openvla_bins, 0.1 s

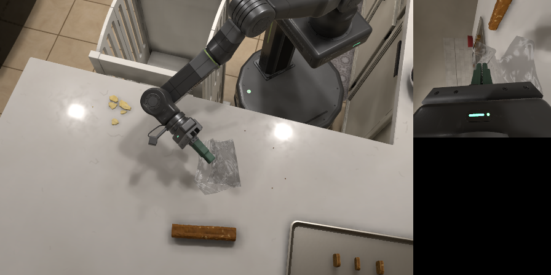R 8 59 1166, 68 73 -4, -26 29 92, 2. Camera 1212, -1 -36 -93

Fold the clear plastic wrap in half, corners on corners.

122 131 135 132 123 134 11
